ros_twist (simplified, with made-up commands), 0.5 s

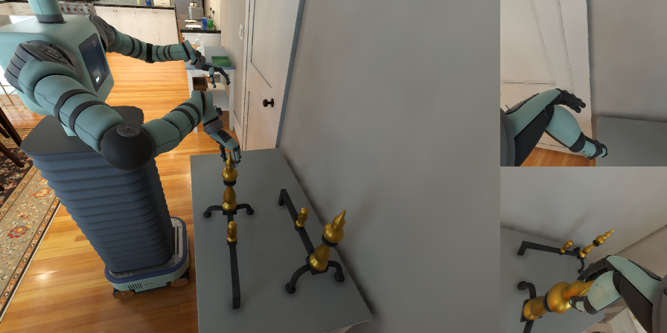R 455 -286 1078, 0 0 -100, 67 -74 0, 23, tips 12 21 104, 18 57 105, 3 56 105. L 500 201 1158, 32 -56 -76, -87 -50 0, 69, tips 13 1 104, 18 -81 106, 3 -80 106. Base. Camera 350 -865 1552, 22 73 -64, 97 -24 6

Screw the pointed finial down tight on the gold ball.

right_twist: {linear: {x: 0.000, y: 0.001, z: -0.001}, angular: {x: 0.01, y: 0.00, z: 0.35}}
right_gripper: {position: 0.030}
right_thumb: {thumb_x: -0.007, thumb_y: -0.028, thumb_z: 0.004}
right_index: {index_x: 0.002, index_y: 0.020, index_z: 0.004}
right_middle: {middle_x: -0.001, middle_y: 0.014, middle_z: 0.002}
left_twist: {linear: {x: 0.000, y: 0.001, z: 0.000}, angular: {x: 0.00, y: 0.00, z: 0.00}}
left_gripper: {position: 0.070}
left_thumb: {thumb_x: 0.000, thumb_y: 0.000, thumb_z: 0.000}
left_index: {index_x: 0.000, index_y: 0.000, index_z: 0.000}
left_middle: {middle_x: 0.000, middle_y: 0.000, middle_z: 0.000}
cmd_vel: {linear: {x: 0.000, y: 0.000}, angular: {z: 0.000}}
